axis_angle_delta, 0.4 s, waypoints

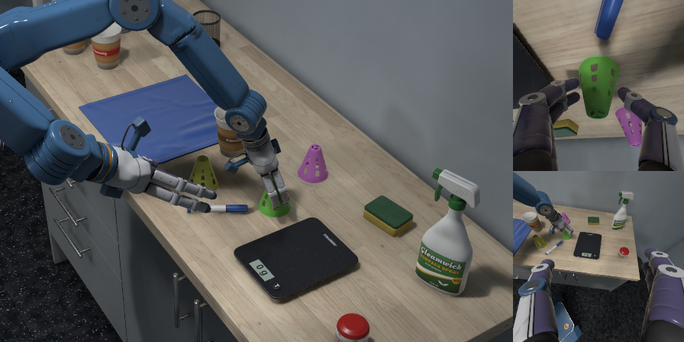R 570 -54 393, 55 60 -58, 79 -60 13, 126, tips 0 -75 146, 12 74 147, -12 74 147. L 661 380 49, 27 15 -95, -50 87 -1, 55, tips 0 36 145, 12 -35 146, -12 -35 146. Camera 892 -1080 1257, -14 77 -62, 98 21 3

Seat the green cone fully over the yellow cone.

right position: 0.0 0.0 0.0; rotation: -0.05 -0.58 0.82 0.1
left position: 0.0 0.0 0.0; rotation: 0.95 -0.28 -0.15 0.1; gripper: 4.6; thumb: 0.0 -0.4 0.0; index: 0.0 0.5 0.0; middle: 0.0 0.5 0.0
